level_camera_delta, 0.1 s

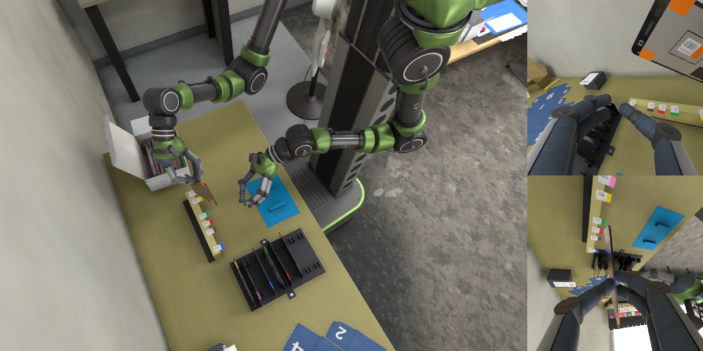R -201 897 453, 49 79 -37, 65 -5 76, 0, tips 0 -8 145, 12 6 146, -12 6 147. L -51 949 408, -47 34 -81, -72 39 58, 11, tips 0 14 145, 12 -14 146, -12 -14 146. Base. Camera 1963, 0 89 46, 100 0 0

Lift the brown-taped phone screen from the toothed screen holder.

R471493529500510515500t500518491i500484492m500483492 L519502480521484502501t500501500i500499500m500500500 B500500500
